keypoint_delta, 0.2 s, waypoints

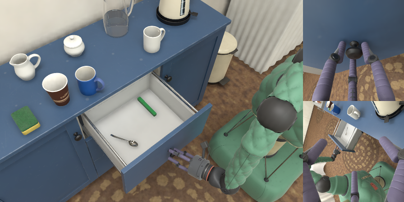R 478 497 1101, -78 53 -33, -20 28 94, 102. L 125 990 448, -79 24 57, 62 28 74, 36. Camera 1075, 3 81 58, 100 -4 0

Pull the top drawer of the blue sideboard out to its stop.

R502500499499499501499499501 L506496496507506508492500490
